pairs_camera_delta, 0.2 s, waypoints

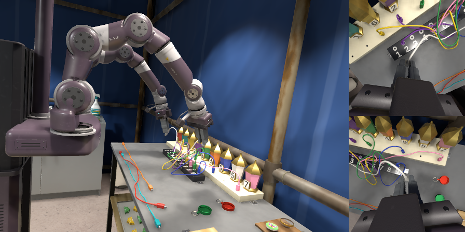R 118 98 864, 22 86 45, 72 17 -67, 11. L -47 81 1199, 17 98 14, -34 19 -92, 11. Base. Camera 1223, 12 -99 -12

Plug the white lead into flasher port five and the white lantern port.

R: position x=+65 y=+16 z=+25 rotation rx=+8.9 ry=+10.3 rz=-8.8 grip=-11 | L: position x=+78 y=+9 z=-50 rotation rx=-10.9 ry=-3.3 rz=-17.7 grip=-11 | base forward=+1 left=+0 turn_left=+0.0
